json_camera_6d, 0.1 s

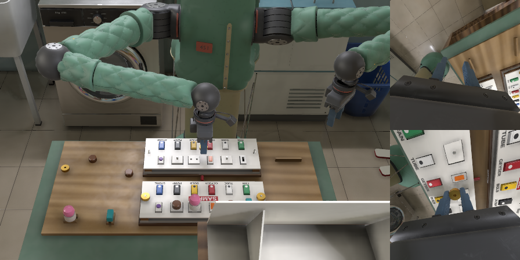R 28 55 1605, -2 73 69, 2 69 -73, 24. L 450 -37 1594, -2 73 68, -65 51 -56, 38. Base. Camera 1232, 2 -73 -68
{"right": {"position": [0.028, 0.055, 1.605], "rotation": [1.000, 0.002, 0.024, 0.016, 0.686, -0.728], "gripper": 0.024}, "left": {"position": [0.450, -0.037, 1.594], "rotation": [0.759, 0.455, -0.466, -0.651, 0.508, -0.564], "gripper": 0.038}, "base": [0.000, 0.000, 0.000]}

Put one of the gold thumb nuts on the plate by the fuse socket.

{"right": {"position": [0.095, 0.050, 1.611], "rotation": [1.000, -0.001, 0.022, 0.017, 0.684, -0.729], "gripper": 0.016}, "left": {"position": [0.451, -0.037, 1.594], "rotation": [0.759, 0.454, -0.466, -0.651, 0.508, -0.565], "gripper": 0.038}, "base": [0.000, 0.000, 0.000]}
